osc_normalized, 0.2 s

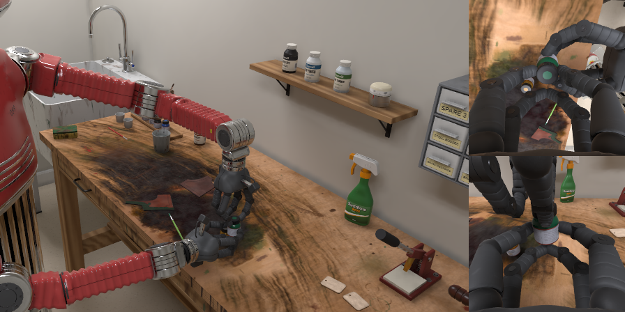R 644 78 105, 60 78 -17, 79 -61 0, 26, tips 18 -22 147, 18 20 145, -18 5 145, -18 -4 145. L 637 97 151, 1 0 -100, -69 -72 0, 23, tips 19 20 146, 18 -19 145, -18 -5 145, -18 5 145. Camera 722 -995 874, -7 89 -45, 99 10 5

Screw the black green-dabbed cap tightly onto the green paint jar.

[0.000, 0.000, 0.000, 0.000, 0.000, 0.000, 0.82, 0.000, 0.000, 0.000, 0.000, 0.000, 0.000, 0.000, 0.000, 0.000, 0.000, 0.000, 0.000, -0.012, -0.012, -0.003, 0.000, 0.001, 0.245, 0.87, 0.000, 0.000, 0.000, 0.000, 0.000, 0.000, 0.000, 0.000, 0.000, 0.000, 0.000, 0.000]
